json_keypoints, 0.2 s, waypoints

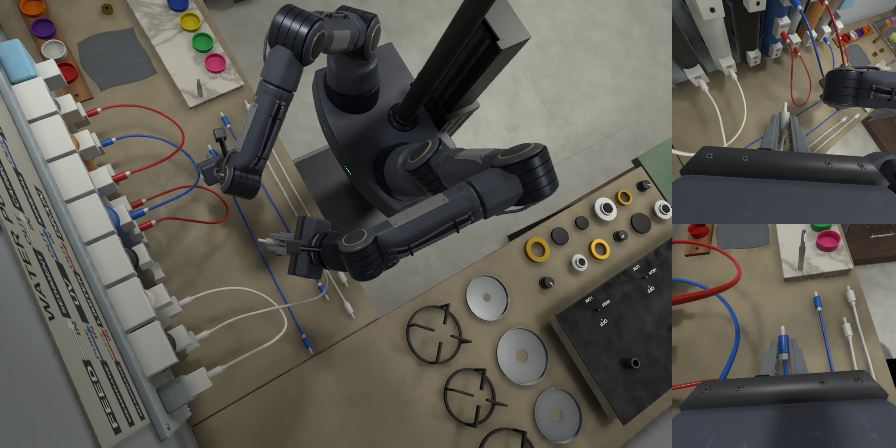R 497 -93 941, -1 -65 -76, -100 1 0, 13. L 498 208 1139, 41 -52 -75, -59 -78 21, 13. Base. Camera 661 384 2087, -29 -16 -94, -86 48 18
{"right": {"points": [497.2, -15.6, 1032.2, 513.3, -93.2, 940.5, 479.8, -92.9, 940.6]}, "left": {"points": [449.1, 269.5, 1229.7, 488.3, 194.6, 1142.9, 508.2, 220.5, 1136.0]}, "base": [0.0, 0.0, 0.000]}

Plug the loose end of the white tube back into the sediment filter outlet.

{"right": {"points": [497.2, -15.6, 1032.3, 506.6, -93.1, 940.6, 486.2, -92.9, 940.7]}, "left": {"points": [477.4, 258.8, 1228.6, 534.8, 197.2, 1142.5, 542.4, 214.9, 1137.2]}, "base": [-0.1, 0.0, 0.000]}
